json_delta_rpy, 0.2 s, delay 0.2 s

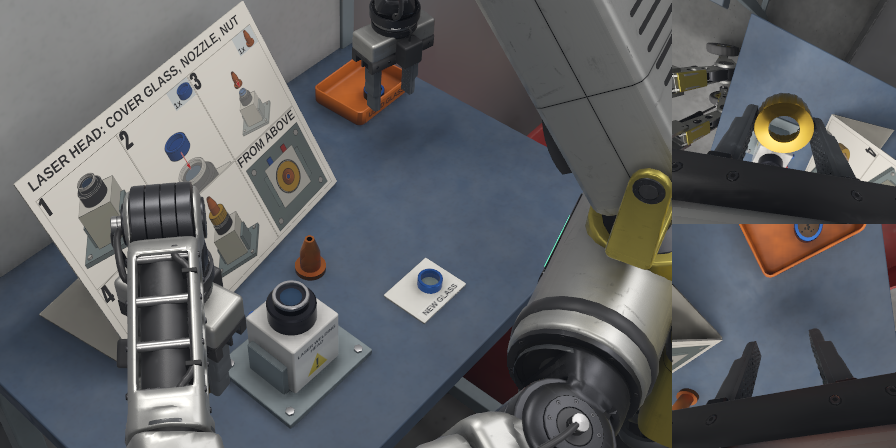R 458 -369 107, 0 -1 -100, -44 -90 1, 53. L 391 238 232, 0 0 -100, 100 -6 0, 55. Base. Camera 2 673 1039, 32 -61 -73, -89 -46 0

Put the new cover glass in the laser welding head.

{"right": {"position": {"x": -28.9, "y": 38.2, "z": -0.9}, "rotation": {"roll": 0.1, "pitch": 0.0, "yaw": 1.3}}, "left": {"grip": 0.39}}
